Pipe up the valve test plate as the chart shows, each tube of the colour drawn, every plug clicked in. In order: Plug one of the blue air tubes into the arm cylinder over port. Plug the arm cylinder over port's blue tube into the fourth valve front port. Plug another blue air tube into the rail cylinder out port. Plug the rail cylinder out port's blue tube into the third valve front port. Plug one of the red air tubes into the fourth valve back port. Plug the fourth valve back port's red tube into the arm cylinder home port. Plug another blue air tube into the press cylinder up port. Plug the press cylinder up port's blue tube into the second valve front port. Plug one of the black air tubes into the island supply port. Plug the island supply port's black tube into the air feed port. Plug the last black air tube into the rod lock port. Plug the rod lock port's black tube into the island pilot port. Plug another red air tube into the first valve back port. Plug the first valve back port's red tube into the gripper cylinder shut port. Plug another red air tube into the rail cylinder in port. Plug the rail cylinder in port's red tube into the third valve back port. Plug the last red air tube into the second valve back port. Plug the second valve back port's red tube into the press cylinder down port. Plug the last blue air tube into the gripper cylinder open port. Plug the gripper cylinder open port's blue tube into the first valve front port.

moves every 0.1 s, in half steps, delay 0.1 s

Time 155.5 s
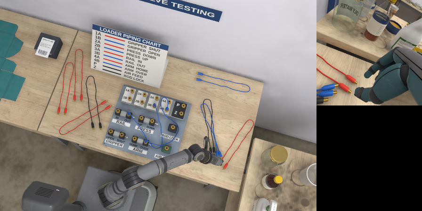C573 R587958312517595527583501444012t513522604i513557606m505537562e484898284

R517622479
R505606495
R500584502502500499500
R500552500
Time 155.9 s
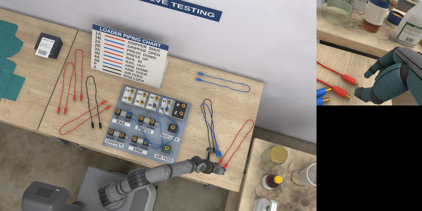C573 R592976307524591534582500442012t513522604i513557606m505537562e490901284

hold
hold
hold
R500500502
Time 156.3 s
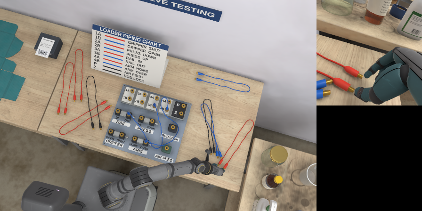C573 R592983307524591535582500442012t513522604i513557606m505537562e491903286

hold
R502504507
R510512519
R515524530500502500500
R521536540
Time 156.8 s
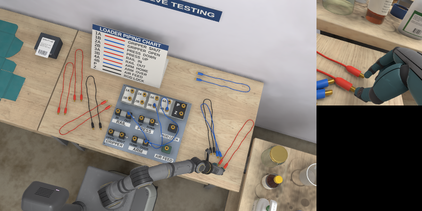C573 R593984308524591535582500442012t513522604i513557606m505537562e492904286

R518540535498502500500
R514536526
R507526514
hold
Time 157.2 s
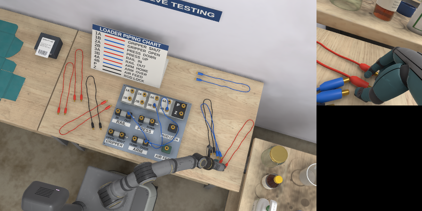C573 R595989313524591534581500442012t513522604i513557606m505537562e496909291

hold
hold
Rt500504500i500494500
hold
Ri501493500
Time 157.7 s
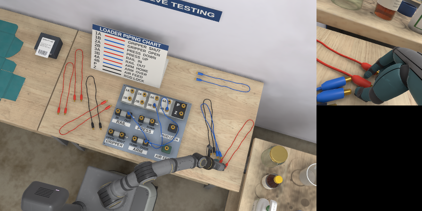C573 R596990314525591534581500442010t513523604i513556606m505537562e496910292

Rt500504500i501492499
Rt500504500i501492499
Ri500493499
Ri500495498
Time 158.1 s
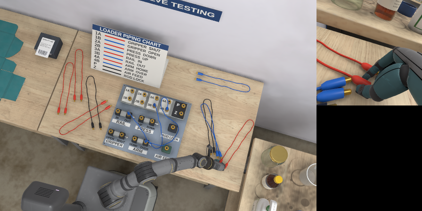C573 R596990314525591534581499442004t513527605i513550606m505537562e496910292

Rt500506498i501491497m500500498
Rm500500497
Rt500508497i502491497
Rt500508498m500500497
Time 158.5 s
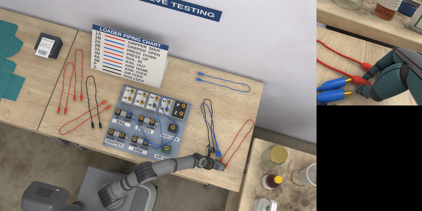C573 R596990314525591534581500442003t513527604i513549606m505537560e496910292

hold
hold
Rm500500497
hold
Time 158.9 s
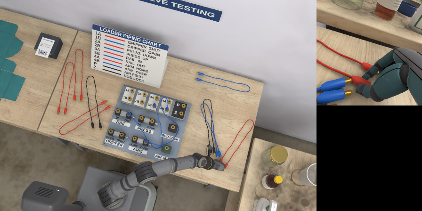C573 R596990314525591534581500442003t513527604i514549606m505537558e496910292

hold
Rm500500498
hold
hold
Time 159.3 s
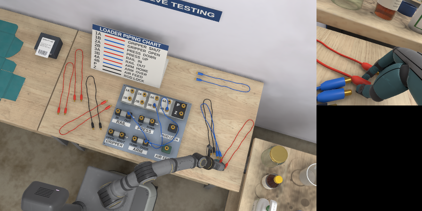C573 R596990314525591534581500442003t513527604i514549606m505537554e496910292

R500482500
R498460501
R483432504t500507498i500492498
R461418509500498500500t501505499i500495499
R425430519500496500500m500500502e429442487
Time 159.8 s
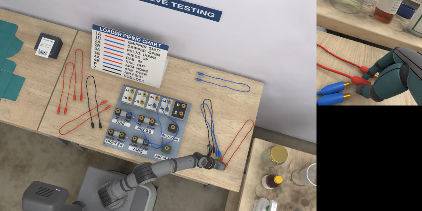C573 R595986314525591534581500441004t513527605i514549606m505537554e495908290

R395452526502494500500e413442494
R375484534
R373510533502494500500
R397544527t501507498i501493498
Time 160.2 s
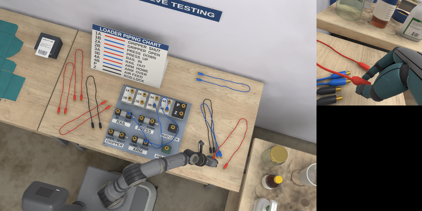C573 R581977317524591535583500444004t513527605i513549606m505537556e482898288

R428570518500496502500t501508498
R463578510i501492497m500500499
R483570504
R493546502t501505498i501495498
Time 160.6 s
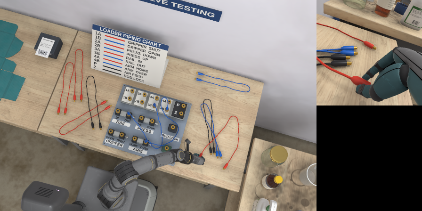C573 R568983321523590536584500445004t513527605i513549606m505537556e476897291

Rt500505499m500500501
hold
hold
hold
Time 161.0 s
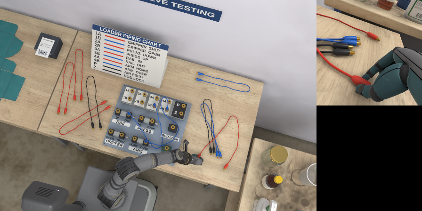C573 R566990321523591536584500445004t514527605i514549606m505537556e477898295

Rt500506498i501493498
R502500500
hold
Rt500507498m500500499
